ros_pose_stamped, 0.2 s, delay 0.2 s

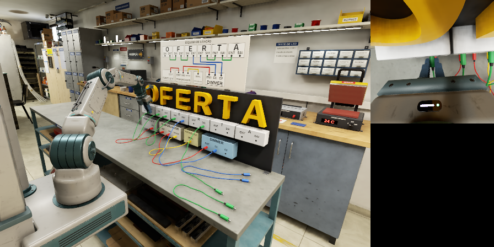R 702 382 1029, 42 -1 -91, -3 -100 0, 11. Base. Camera -177 -680 1363, 73 61 -29, 65 -76 2
pose: {position: {x: 0.7023, y: 0.3818, z: 1.0291}, orientation: {x: 0.977, y: -0.015, z: 0.213, w: 0.003}}
gripper: {position: 0.0115}
base: {forward: 0.0000, left: 0.0000, turn_left: 0.000}

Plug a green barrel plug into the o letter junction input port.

pose: {position: {x: 0.6994, y: 0.3820, z: 1.0287}, orientation: {x: 0.977, y: -0.012, z: 0.214, w: 0.004}}
gripper: {position: 0.0305}
base: {forward: 0.0003, left: 0.0000, turn_left: -0.001}
